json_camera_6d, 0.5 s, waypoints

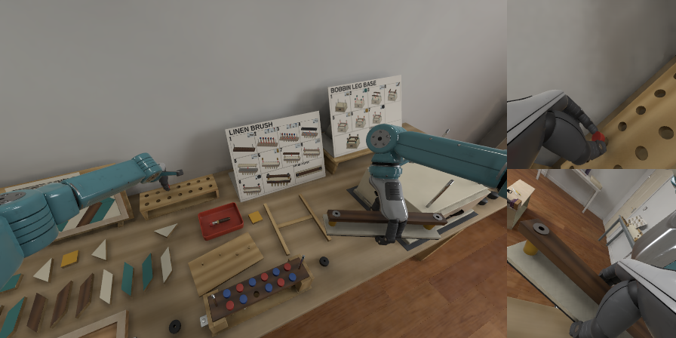R 319 147 513, 1 74 67, -4 67 -74, 50, tips 16 14 124, 21 79 126, 5 80 125. L -339 63 779, -2 71 71, 39 66 -65, 5, tips 15 -33 124, 15 -62 125, 7 -43 67. Base. Camera 1424, 0 -74 -67
{"right": {"position": [0.319, 0.147, 0.513], "rotation": [0.999, 0.020, -0.038, -0.042, 0.674, -0.737], "gripper": 0.050, "thumb": [0.016, 0.014, 0.124], "index": [0.021, 0.079, 0.126], "middle": [0.005, 0.080, 0.125]}, "left": {"position": [-0.339, 0.063, 0.779], "rotation": [0.921, -0.262, 0.289, 0.390, 0.656, -0.646], "gripper": 0.005, "thumb": [0.015, -0.033, 0.124], "index": [0.015, -0.062, 0.125], "middle": [0.007, -0.043, 0.067]}, "base": [0.000, 0.000, 0.000]}

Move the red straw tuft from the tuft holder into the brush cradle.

{"right": {"position": [0.310, 0.143, 0.515], "rotation": [0.996, 0.051, -0.073, -0.088, 0.673, -0.735], "gripper": 0.036, "thumb": [0.018, 0.038, 0.120], "index": [0.020, 0.065, 0.123], "middle": [0.004, 0.073, 0.124]}, "left": {"position": [-0.339, 0.038, 0.755], "rotation": [0.921, -0.262, 0.289, 0.390, 0.656, -0.646], "gripper": 0.000, "thumb": [0.016, -0.041, 0.122], "index": [0.016, -0.054, 0.123], "middle": [0.007, -0.044, 0.063]}, "base": [0.000, 0.000, 0.000]}
